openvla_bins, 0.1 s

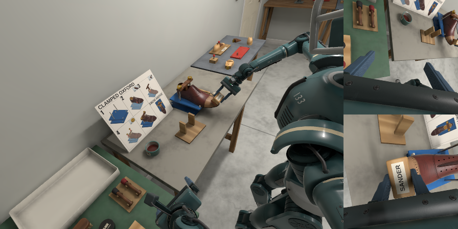R 279 -100 1079, -59 67 46, -73 -68 6, 43. L 8 248 560, -11 4 99, 71 -70 11, 110. Base. Camera 1634, -9 -74 -66

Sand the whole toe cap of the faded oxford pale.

133 133 128 128 128 128 77 128 128 128 128 128 128 255 128 128 128
